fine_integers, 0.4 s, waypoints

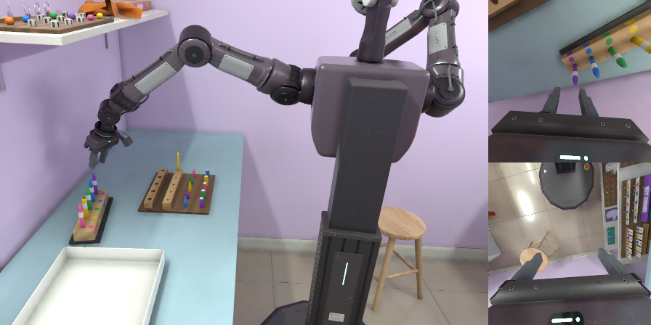R 375 -3 243, 0 0 -100, 0 100 0, 110. L 15 852 166, 11 37 -92, -96 28 0, 36. Base. Camera -1087 207 730, 90 11 -42, 14 -99 5
37516,-334,24283,-1,-31396,42,11000,1528,85247,16564,-16889,22439,3371,3645,0,0,0

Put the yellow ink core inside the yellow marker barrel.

37523,-365,24281,1,-31404,16,11000,13324,75051,19906,-10963,25418,2183,3645,9,-4,1
